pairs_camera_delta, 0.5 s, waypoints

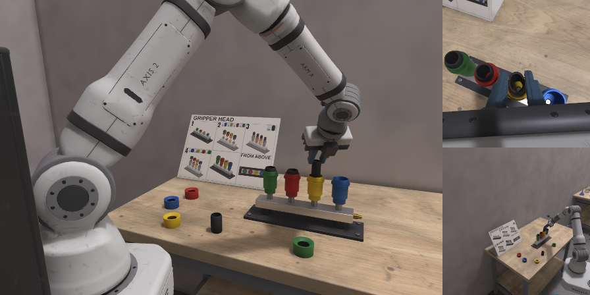R 270 32 840, 0 59 81, 100 -3 2, 23. Camera 432, -2 -97 -23

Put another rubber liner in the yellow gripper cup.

position x=+0 y=+33 z=+8 grip=-2
